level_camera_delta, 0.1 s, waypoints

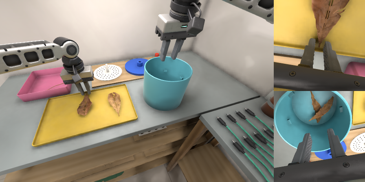R 108 177 362, -5 98 17, -96 0 -29, 32. L -239 364 380, 0 100 0, -97 0 -24, 18. Base. Head -10 43. Camera 1249, 0 69 73, 100 0 0

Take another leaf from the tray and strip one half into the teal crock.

R500500500500500500500 L502506494500501501500 B500500500 E502500
